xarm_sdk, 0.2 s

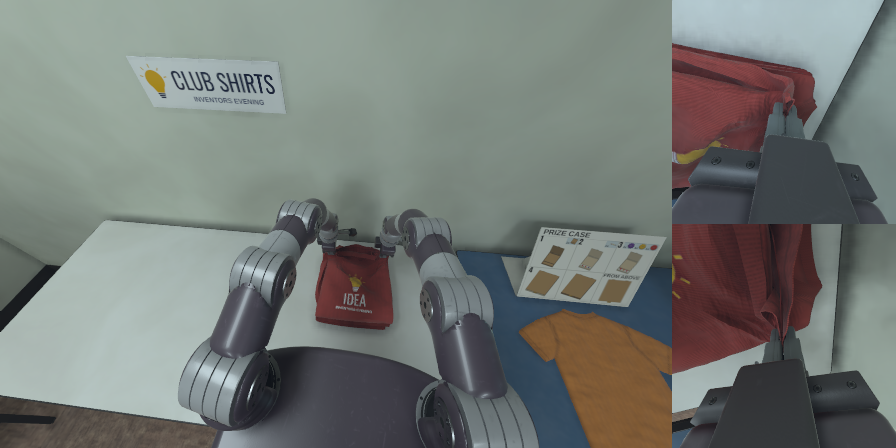R 598 -95 119, 15 2 -99, 99 7 16, 7. L 583 115 117, 15 -3 -99, 99 7 15, 5. Base. Camera 20 11 970, 63 9 -77, 15 -99 0
right.set_servo_cartesian([598.5, -95.3, 119.3, 171.0, -0.7, 94.0])
right.set_gripper_position(61)
left.set_servo_cartesian([582.6, 114.5, 117.3, 171.6, 2.1, 93.9])
left.set_gripper_position(49)
base.move(0.0, 0.0, 0.0)

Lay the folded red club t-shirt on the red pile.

right.set_servo_cartesian([604.1, -94.7, 108.9, 170.5, -1.0, 94.3])
right.set_gripper_position(54)
left.set_servo_cartesian([587.9, 116.1, 106.8, 171.1, 2.1, 94.0])
left.set_gripper_position(0)
